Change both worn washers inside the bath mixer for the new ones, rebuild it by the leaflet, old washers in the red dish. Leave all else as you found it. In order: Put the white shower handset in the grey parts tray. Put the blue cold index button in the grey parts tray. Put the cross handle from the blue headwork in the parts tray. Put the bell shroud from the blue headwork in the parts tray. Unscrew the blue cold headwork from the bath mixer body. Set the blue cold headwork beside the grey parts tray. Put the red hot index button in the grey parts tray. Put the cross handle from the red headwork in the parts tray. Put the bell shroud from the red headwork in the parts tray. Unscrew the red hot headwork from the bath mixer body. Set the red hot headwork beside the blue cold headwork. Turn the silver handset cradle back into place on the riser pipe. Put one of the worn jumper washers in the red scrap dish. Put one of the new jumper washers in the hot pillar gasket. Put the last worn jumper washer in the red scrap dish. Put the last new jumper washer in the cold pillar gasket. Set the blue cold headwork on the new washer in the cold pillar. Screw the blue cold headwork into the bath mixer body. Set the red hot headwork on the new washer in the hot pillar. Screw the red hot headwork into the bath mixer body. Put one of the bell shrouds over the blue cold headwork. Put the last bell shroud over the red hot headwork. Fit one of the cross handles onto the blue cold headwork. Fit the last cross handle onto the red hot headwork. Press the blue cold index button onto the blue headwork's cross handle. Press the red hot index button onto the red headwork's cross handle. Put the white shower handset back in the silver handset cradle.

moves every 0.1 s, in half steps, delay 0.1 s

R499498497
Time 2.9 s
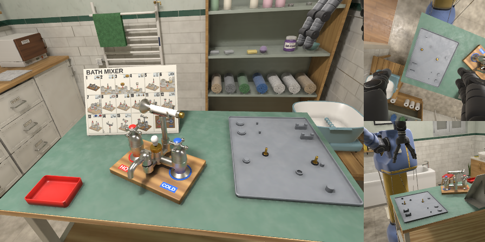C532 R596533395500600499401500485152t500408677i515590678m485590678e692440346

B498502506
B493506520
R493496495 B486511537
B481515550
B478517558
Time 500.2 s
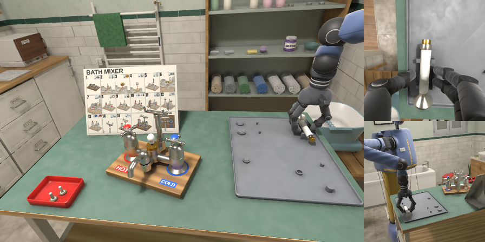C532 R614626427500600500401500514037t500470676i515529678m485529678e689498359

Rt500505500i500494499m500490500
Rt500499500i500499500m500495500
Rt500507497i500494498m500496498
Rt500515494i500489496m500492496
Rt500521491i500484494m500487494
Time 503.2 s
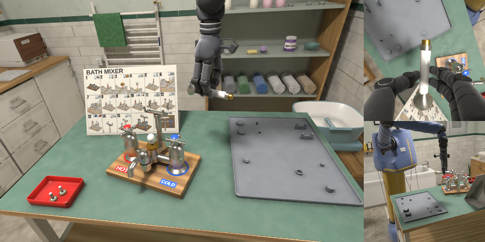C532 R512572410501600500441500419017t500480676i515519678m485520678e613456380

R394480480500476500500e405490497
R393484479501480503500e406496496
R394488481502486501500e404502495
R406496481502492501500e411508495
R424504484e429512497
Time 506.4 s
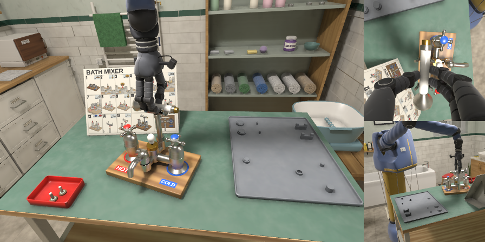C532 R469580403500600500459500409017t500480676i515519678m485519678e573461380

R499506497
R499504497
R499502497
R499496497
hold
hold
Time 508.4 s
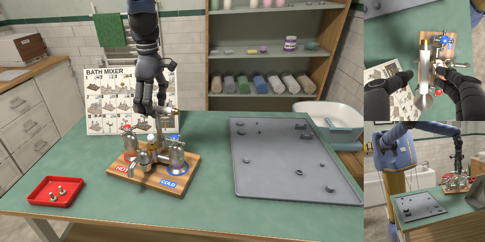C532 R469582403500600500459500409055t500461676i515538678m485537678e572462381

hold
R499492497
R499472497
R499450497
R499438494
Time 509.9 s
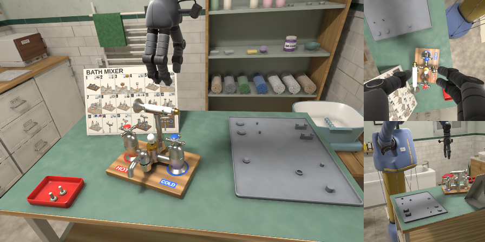C532 R487545382500600501459501409060t500458676i515541678m485540678e592432367

R516516477
R506518487
R500512493
hold
hold
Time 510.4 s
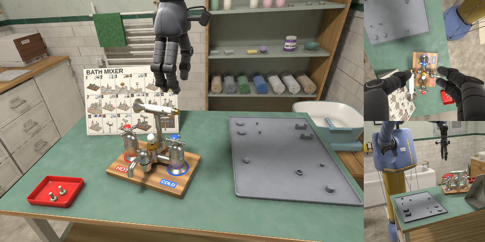C532 R490549378500600500459500409060t500458676i515541678m485540678e597433368

hold
hold
hold
hold
hold
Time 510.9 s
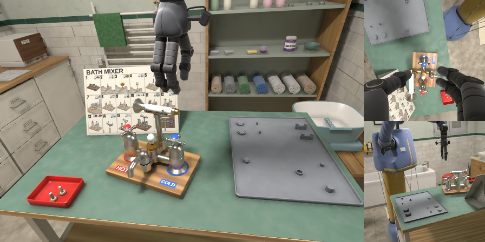C532 R490549378500600500459500409060t500458676i515541678m485540678e597433368

hold
hold
hold
hold
hold
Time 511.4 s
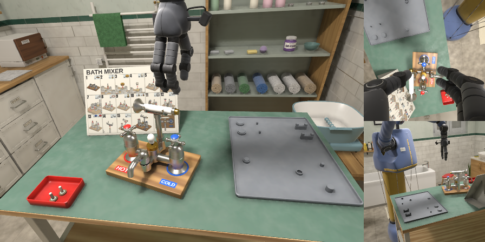C532 R490549378500600500459500409060t500458676i515541678m485540678e597433368

done
